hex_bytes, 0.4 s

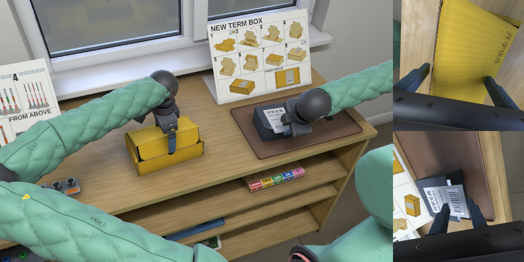R 301 802 809, -10 87 48, 19 49 -85, 36. L -95 806 766, -2 100 4, -41 -5 91, 110. Base. Camera 901, 1 72 70, 100 -1 0

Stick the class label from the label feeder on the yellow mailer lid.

80679D83F800800800AC17FE7DC83A8CD7FA7F2000800800800
